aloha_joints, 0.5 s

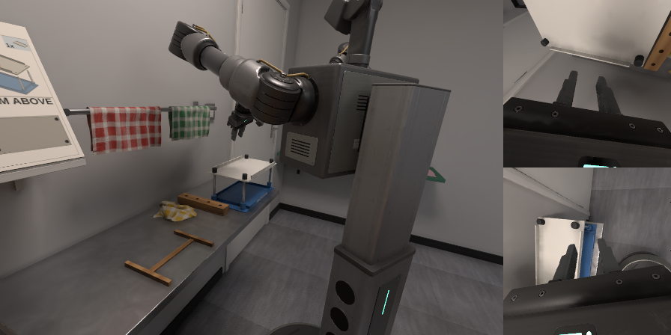R joints 126 20 -119 137 -69 -14 63, 484 -186 314, 50 -5 -86, -58 -76 -29, 34. L joints 115 20 -107 128 -70 -21 35, 524 103 314, 55 -16 -82, -23 92 -33, 32. Torso joints 800. Base. Camera -429 638 487, 80 -53 -28, -53 -85 7
[2.010, 0.351, -1.868, 2.227, -1.218, -0.368, 0.619, 0.29, 2.204, 0.349, -2.081, 2.386, -1.208, -0.244, 1.097, 0.31, 0.800, 0.000, 0.000, 0.000]

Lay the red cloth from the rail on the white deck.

[2.004, 0.350, -1.874, 2.225, -1.214, -0.377, 0.618, 0.29, 2.196, 0.349, -2.087, 2.386, -1.207, -0.255, 1.098, 0.31, 0.851, 0.000, 0.000, 0.000]
